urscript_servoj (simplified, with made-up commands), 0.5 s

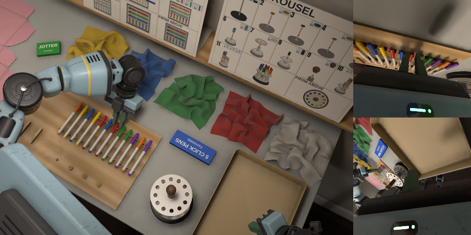R joints 122 31 -79 63 -66 89 -141, 626 -159 169, -10 51 -86, -11 -86 -50, 0. L joints 128 42 -119 63 125 -96 37, 528 364 34, -47 -18 -86, 39 -92 -2, 15. Torso joints 353. Base. Camera 380 -150 1163, 25 33 -91, 80 -60 0
right: servoj([2.1224, 0.5401, -1.3764, 1.0995, -1.1467, 1.5536, -2.4668])
right: rq_move(255)
left: servoj([2.2380, 0.7399, -2.0799, 1.0969, 2.1781, -1.6783, 0.6524])
left: rq_move(220)
set_torso([0.353])
set_base([0.000, 0.000, 0.0000])

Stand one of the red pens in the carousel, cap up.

right: rq_move(254)
left: servoj([2.2192, 0.7364, -2.0772, 1.0894, 2.1726, -1.6656, 0.6472])
left: rq_move(255)
set_base([0.000, 0.000, 0.0001])
